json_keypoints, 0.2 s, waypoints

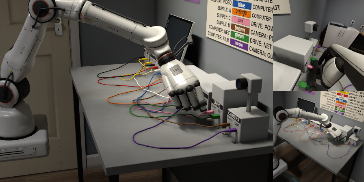R 705 -340 851, 41 -2 -91, -4 -100 1, 4, tips 25 48 155, 26 86 157, 9 62 105, -14 57 94, -31 55 85. Base. Camera 194 -1503 1327, 23 92 -31, 97 -24 -1
{"arm": {"points": [656.3, -337.0, 960.4, 705.8, -327.4, 850.8, 704.9, -351.7, 851.0], "thumb": [24.7, 48.2, 154.6], "index": [25.7, 85.8, 157.0], "middle": [8.9, 61.8, 105.4], "ring": [-14.3, 57.3, 93.6], "little": [-30.5, 55.3, 85.0]}, "base": [0.0, 0.0, 0.000]}

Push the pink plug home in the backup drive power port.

{"arm": {"points": [657.2, -335.8, 960.2, 706.8, -326.3, 850.6, 705.9, -350.6, 850.8], "thumb": [24.8, 48.2, 154.6], "index": [25.5, 85.2, 156.8], "middle": [8.8, 61.8, 105.1], "ring": [-14.4, 57.3, 93.8], "little": [-29.5, 55.7, 84.4]}, "base": [0.1, 0.0, 0.000]}
